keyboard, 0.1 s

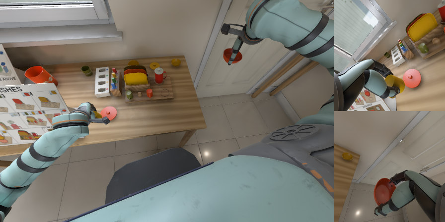R 266 308 407, 0 100 0, 45 0 89, 64, tips 11 0 105, 17 77 106, 4 76 106. L -297 486 226, -7 99 12, 46 14 -87, 29, tips 13 -18 105, 18 -59 105, 4 -60 105. Base. Camera 650, 3 89 46, 100 -4 0

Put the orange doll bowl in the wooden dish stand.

R> x14 L> x14 B -5 -22 -1.2
